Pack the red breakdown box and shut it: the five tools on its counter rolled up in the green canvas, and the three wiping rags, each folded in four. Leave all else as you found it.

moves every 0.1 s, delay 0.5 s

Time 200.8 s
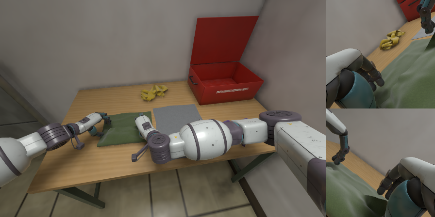C546 R471646351480587546465450579050t521522653i530593655m505593655e606599317 L416651356512594532466534412049t522477653i530407655m506407655e337579226 E488545

R507501511 L496502500
R506501511 L496502500
R506501512 L496501500
R505501512499500499500
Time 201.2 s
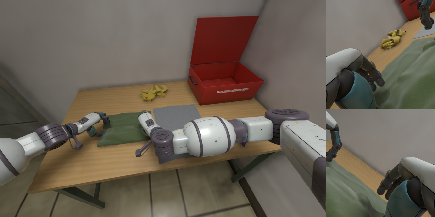C546 R474645355480587546465450579050t521522653i530593655m505593655e610597317 L415651356512594532466534412050t522477653i530407655m506407655e337578225 E488545

R505501512 L497501500
R505500512498500499500e503491502 Lt499501501
R506500512e504490503 L497499500
R505498513497500499500 L498498499499500500500t500501500
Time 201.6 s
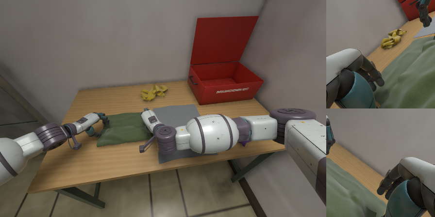C546 R477645359480587546465450579050t521522653i530593655m505593655e613595316 L413651356512594532466534412050t521478653i530407655m506407655e337578225 E488545

R505497513496501499500 L498494499498499501500
R504491512495502498500 L499488499497497501500t500500499
R504489510494503497500 L500485499497496501500t501498500
R503487507494503497500 L501484498496495501500
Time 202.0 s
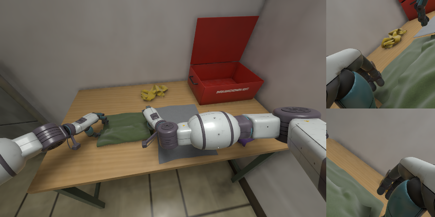C546 R479646364481588545464452580050t521522653i530593655m505593655e614593316 L413651356512594532466534412051t520479653i530407655m506407655e337577224 E488545

R501489505494503498500 L501484498496496502500e499491504
R500491503495502498500 L500487499497497502500
R500494502 L501491499498498501500
hold
